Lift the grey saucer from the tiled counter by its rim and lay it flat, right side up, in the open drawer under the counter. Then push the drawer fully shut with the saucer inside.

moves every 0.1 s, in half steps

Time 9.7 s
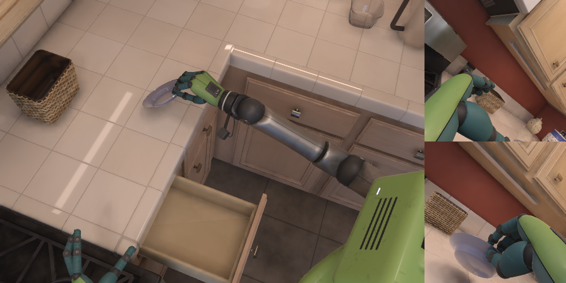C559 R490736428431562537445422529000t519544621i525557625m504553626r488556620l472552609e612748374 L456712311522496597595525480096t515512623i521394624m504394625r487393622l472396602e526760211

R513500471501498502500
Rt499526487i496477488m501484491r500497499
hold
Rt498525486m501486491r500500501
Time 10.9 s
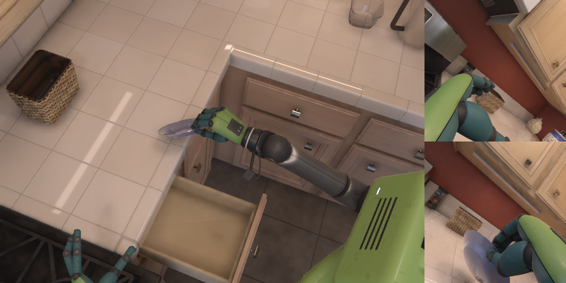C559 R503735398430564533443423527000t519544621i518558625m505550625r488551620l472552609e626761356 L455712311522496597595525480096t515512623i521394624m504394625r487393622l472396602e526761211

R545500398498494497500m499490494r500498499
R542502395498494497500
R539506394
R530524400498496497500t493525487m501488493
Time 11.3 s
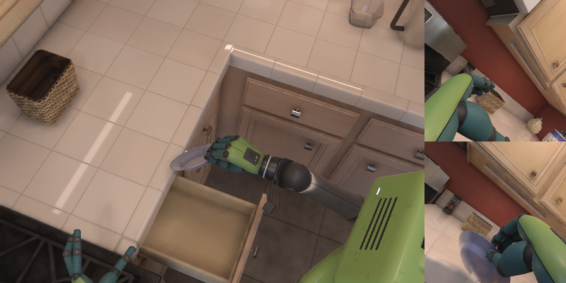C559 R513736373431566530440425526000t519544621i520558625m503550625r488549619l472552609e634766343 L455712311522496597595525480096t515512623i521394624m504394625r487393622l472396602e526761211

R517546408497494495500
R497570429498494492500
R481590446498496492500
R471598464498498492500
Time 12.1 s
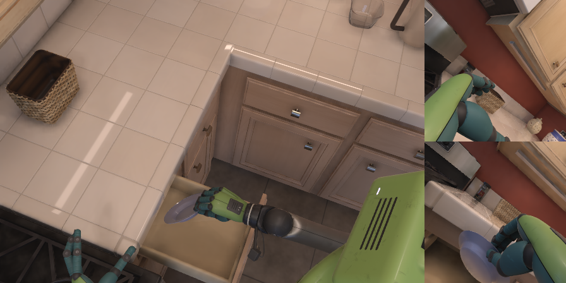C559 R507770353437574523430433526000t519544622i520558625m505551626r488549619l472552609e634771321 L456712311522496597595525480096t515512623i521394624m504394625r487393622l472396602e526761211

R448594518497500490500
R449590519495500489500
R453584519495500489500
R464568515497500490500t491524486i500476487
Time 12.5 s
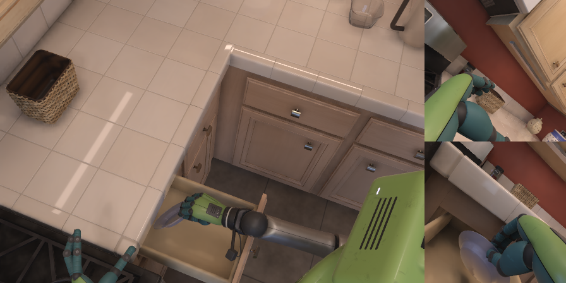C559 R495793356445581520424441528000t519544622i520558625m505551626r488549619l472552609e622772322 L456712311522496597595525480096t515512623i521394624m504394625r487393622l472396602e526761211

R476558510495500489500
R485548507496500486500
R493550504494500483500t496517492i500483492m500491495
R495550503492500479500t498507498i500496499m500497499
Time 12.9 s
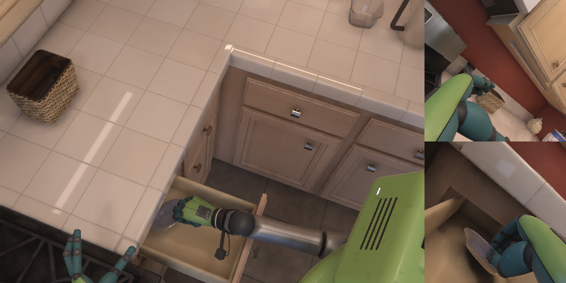C559 R491805358453587517419450530000t518541622i520556624m506551626r488549619l472552609e616771325 L456712311522496597595525480096t515512623i521394624m504394625r487393622l472396602e526761211

R497546502492500479500t500502499i500502501m500501500r500501500e478494525
R497538502494500483500e480494521
R497536502493500485500i500502500l500501500e481496514
R497534499494500487500t499504498i500502500m500501500r500501500l500502500e481496511
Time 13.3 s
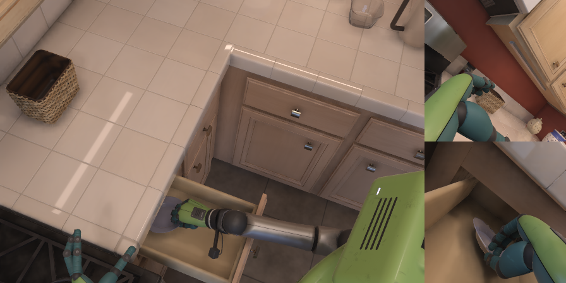C559 R491815358465593513413463532003t520537623i520558625m506552625r488550619l473552609e611770329 L456712311522496597595525480096t515512623i521394624m504394625r487393622l472396602e526761211

R498532501494500487500t499503498i500504500m500503500r500503500l500504500
R498532501493500485500t498506497m500503501
R498528501494500487500t498505497i500506500m501506501r500505501l500505500
R500516500t496503498m500511501r500509502l500507500
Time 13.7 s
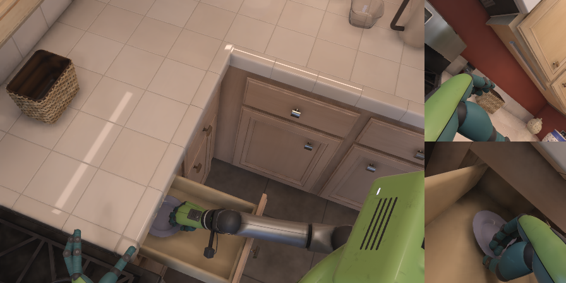C559 R491821358474596510410473534012t519532624i520562625m505556625r488554619l473557609e608769331 L456712311522496597595525480096t515512623i521394624m504394625r487393622l472396602e526761211

R502506499498500497500t495501499i501503501m499512501r500510502l500509500
R503506498t494496500i501502501m499514501r500508501l500508500
R503504498t496492501i501502500m498514501r500510501l500508500
R505502497t500491502i501504500m499515502r500511500l500507500
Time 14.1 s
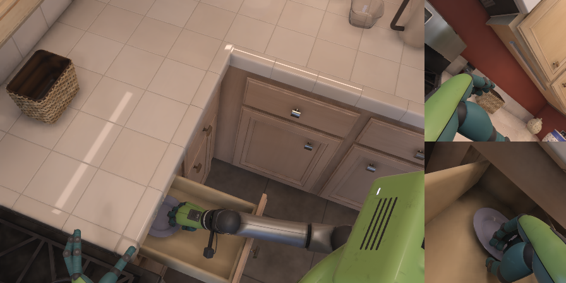C559 R491822358476597509410474534024t513530623i521567625m504570625r488566621l472567609e608769331 L456712311522496597595525480096t515512623i521394624m504394625r487393622l472396602e526761211

R505500497m499503501r500506500
R508496498t502496501i500504500m500497500l500504500
R510490497t501498500i500503500m500495500
R513476494500500504500i500501500
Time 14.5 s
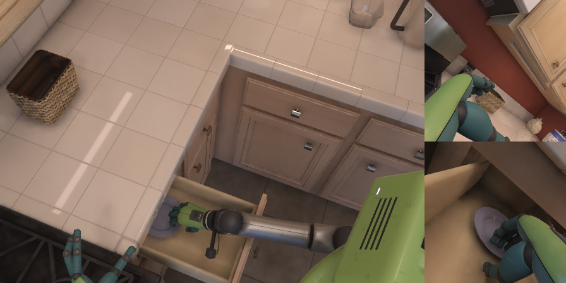C559 R493821357476597509409474534034t515523625i521572625m504572625r488572621l472573609e610769331 L456712311522496597595525480096t515512623i521394624m504394625r487393622l472396602e526761211

R515458493503500510500i500499500
R521446492506500513500
R524438493506500513500
R521442492505500511500
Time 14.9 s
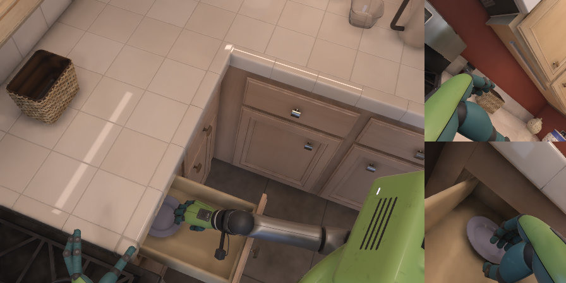C559 R496811356469594512412467533034t515523624i521571625m504571626r488572621l472574609e618771329 L456712311522496597595525480096t515512623i521394624m504394625r487393622l472396602e526761211

R516454495503500510500
R508476498501500506500
R502492499
hold
hold
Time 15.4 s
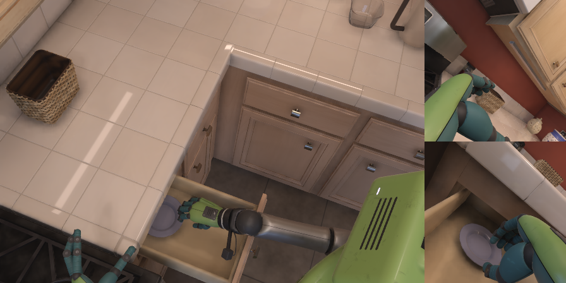C559 R499803355463592514414461532034t515523624i521571625m504571626r488572621l472574609e621771328 L456712311522496597595525480096t515512623i521394624m504394625r487393622l472396602e526761211

R527480495503500505500
R556460492503500510500
R577446488504500514500
R583442490505500516500
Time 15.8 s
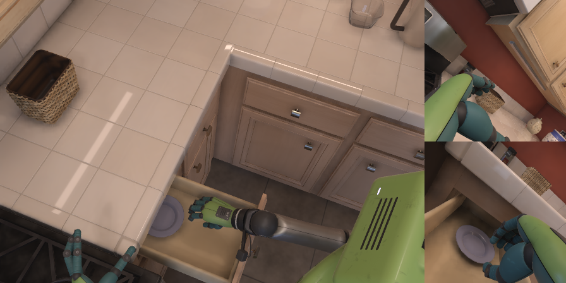C559 R509795353457589516417454531034t515523624i521571625m504571626r488572621l472574609e633770325 L456712311522496597595525480096t515512623i521394624m504394625r487393622l472396602e526760211

R589444488508500516500
R592448486508500516500
R596458484505500516500
R602468483505500516500
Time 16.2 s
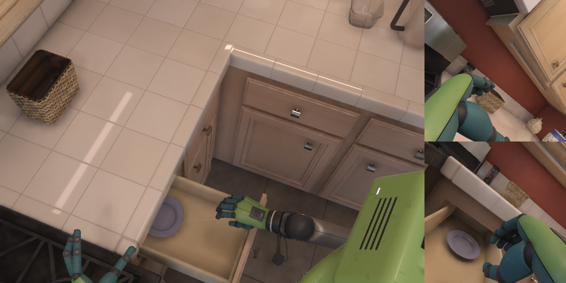C559 R529784351447582520423443529034t515523624i521571625m504571626r488572621l472574609e656765319 L455712311522496597595525480096t515512623i521394624m504394625r487393622l472396602e526760211

R603482482507500515500
R605494481506500513500
R603506482506500513500
R596518481506500513500
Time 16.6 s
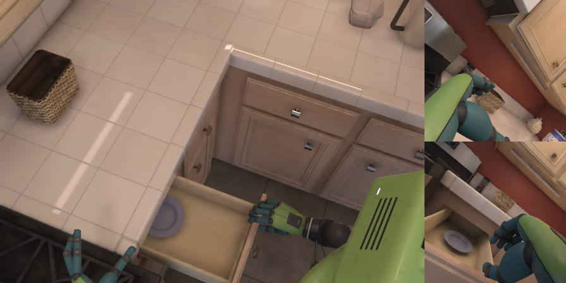C559 R551781347438575523430434526034t515523624i521571625m504571626r488572621l472574609e679751307 L456712311522496597595525480096t515512623i521394624m504394625r487393622l472396602e526760211

R572546487505500511500
R542572493502502508500
R518582499502502503500
R503580501502500503500
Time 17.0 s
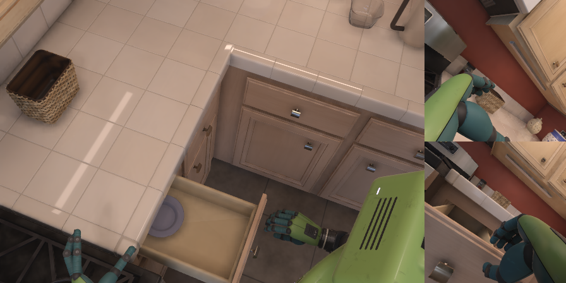C559 R562794345434570525434429525034t515523624i521571625m504571626r488572621l472574609e681746297 L456712311522496597595525480096t515512623i521394624m504394625r487393622l472396602e526760211

R487562506
R476544510
R468524513
R461512517
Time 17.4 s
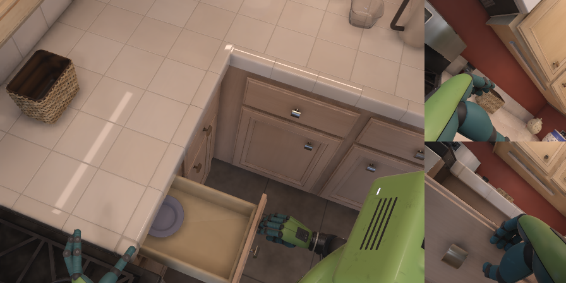C559 R558804346433569525435428524033t515523624i521571625m504571625r488572621l472574609e674753298 L456712311522496597595525480096t515512623i521394624m504394625r487393622l472396602e526761211

R449504519
R436504525m501502500
R421502532500500500500
R411500535m501504501
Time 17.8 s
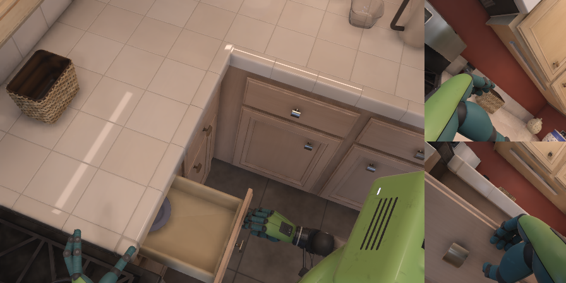C559 R545805351432569526436427524032t515523624i521571625m504568624r488572621l472574609e665760303 L456712311522496597595525480096t515512623i521394624m504394625r487393622l472396602e526761211

R407498536
R409498534m500505502
R411498535m500505501
R410498536m500506501
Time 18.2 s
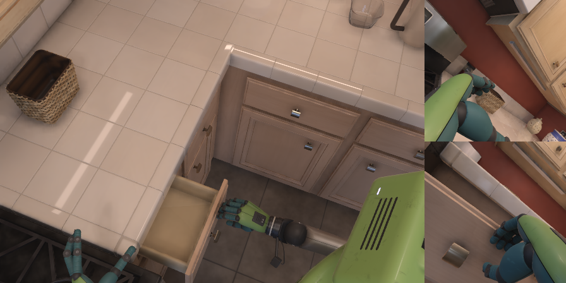C559 R525805359432569526435428524032t515523624i521571625m504569625r488572621l472574609e649768312 L456712311522496597595525480096t515512623i521394624m504394625r487393622l472396602e526761211

R410498536501500502500
R409498534m499507502
R411498535m499507502
R416498535m499508502
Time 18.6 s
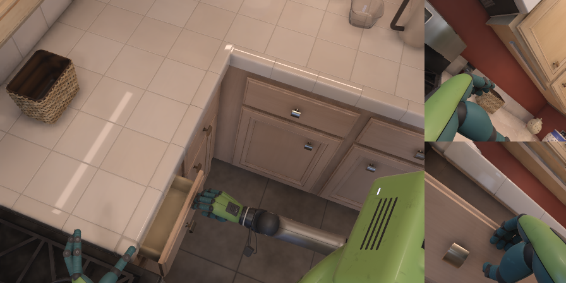C559 R505805367432568526436427524032t515523624i521571625m504569625r488572621l472574609e630771320 L456712311522496597595525480096t515512623i521394624m504394625r487393622l472396602e526761211

R431498528
R445498522m500507501
R460498515
R471498510
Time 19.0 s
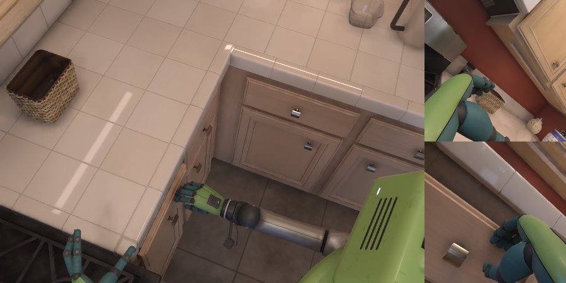C559 R493804371432568526436427524034t515523624i521571625m504572626r488572621l472574609e618771325 L456712311522496597595525480096t515512623i521394624m504394625r487393622l472396602e526761211

R476500510m500504501
R476500510
R476500510
R479500508m500503500
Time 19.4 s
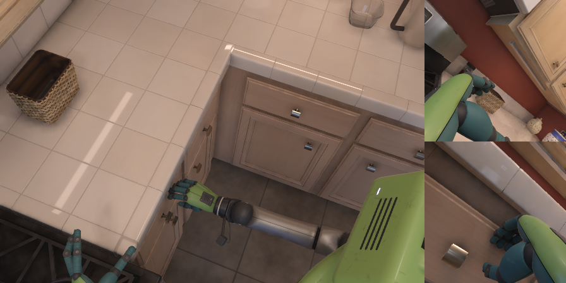C559 R488804373431568526437426524032t515523624i521571625m504569625r488572621l472574609e613770327 L456712311522496597595525480096t515512623i521394624m504394625r487393622l472396602e526761211

R484504508m500506501
Rm500509502
Rm500511504
Rm500513504
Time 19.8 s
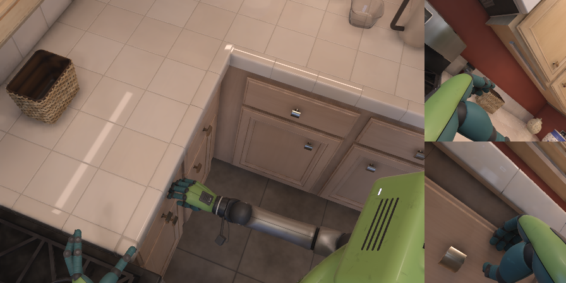C559 R487803374430567527438425524029t515523624i521569625m504565623r488572621l472574609e612770326 L456712311522496597595525480096t515512623i521394624m504394625r487393622l472396602e526760211

R492508502t500498500i500505501m500516504r500502500l500502500
R513506494497498495500i500506501m500518504
R536502485t500498500i500506500m500518503
R553492479497498495500t500497500i500504500m500514501r500503500l500503500
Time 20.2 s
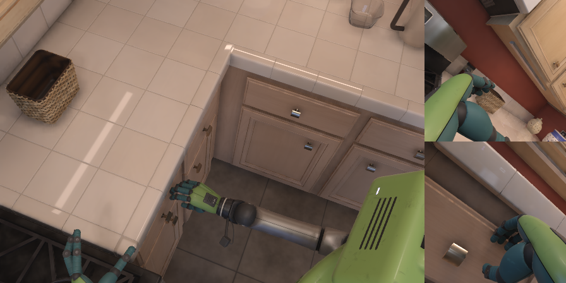C559 R492803371431568526436427524043t515521624i521575626m504583627r488574621l472575609e616771326 L455712311522496597595525480096t515512623i521394624m504394625r487393622l472396602e526760211

R564488475t500497500i500501500m500499499
R560482475498500497500t500495500i500502500m500495498r500504500l500504500
R558476476t500495500i500503500r500504500l500504500
R556468477t500495500i500504500m500499499r500505500l500505500
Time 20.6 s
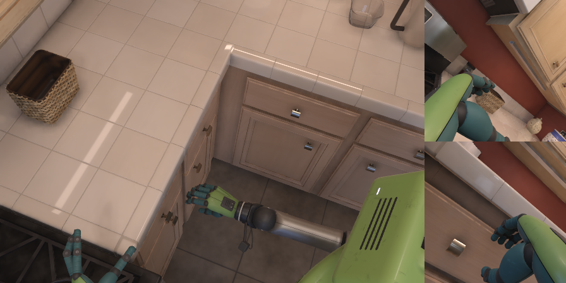C559 R505799366433570525435428525049t515515624i521578626m504580625r488579621l472581610e631771324 L456712311522496597595525480096t515512623i521394624m504394625r487393622l472396602e526761211

R556464477501500497500t500497500r500503500l500503500
R555462478t500496500i500504500m500503500r500504500l500504500
R553464479t500498500i500502500m500502500r500502500l500502500
R543470483t500496500i500503500m500503500r500503500l500503500
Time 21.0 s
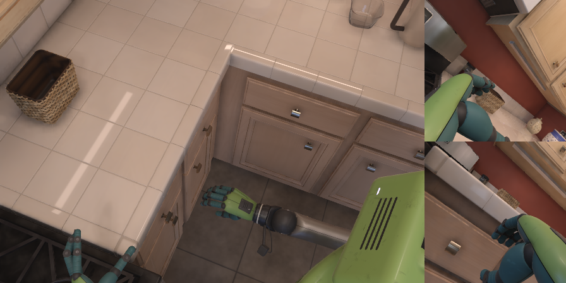C559 R517790362434570525434429524055t514512624i521582626m504582625r488583621l472585610e645769321 L456712311522496597595525480096t515512623i521394624m504394625r487393622l472396602e526760211

R530478489
R515488493i500502500m500502500
R505496497
R500500500
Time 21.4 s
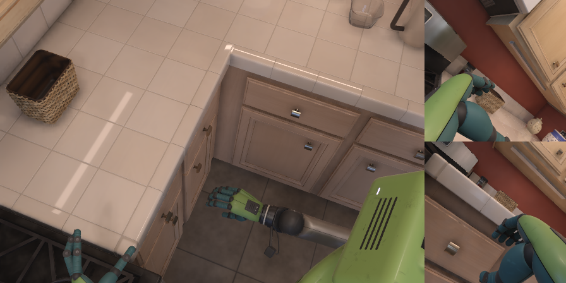C559 R520788361434570525434429525060t514509624i521584626m504584625r488584621l472587610e649767320 L456712311522496597595525480096t515512623i521394624m504394625r487393622l472396602e526760211

hold
hold
hold
hold
